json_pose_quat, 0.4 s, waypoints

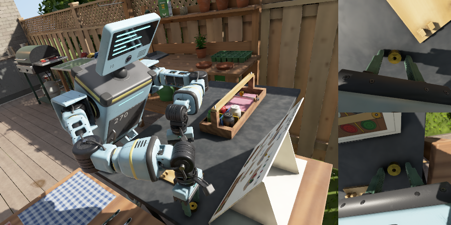R 672 -243 818, 0 0 -100, 9 -100 0, 49. L 490 -36 817, -1 0 -100, -82 -58 0, 50. Base. Camera 985 -596 1425, -61 64 -47, 77 61 -17
{"right": {"position": [0.672, -0.243, 0.818], "rotation": [0.002, -0.999, -0.043, -0.002], "gripper": 0.049}, "left": {"position": [0.490, -0.036, 0.817], "rotation": [0.001, -0.888, 0.460, 0.003], "gripper": 0.050}, "base": [0.000, 0.000, 0.000]}

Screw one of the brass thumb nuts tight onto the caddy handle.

{"right": {"gripper": 0.041}, "left": {"gripper": 0.036}}
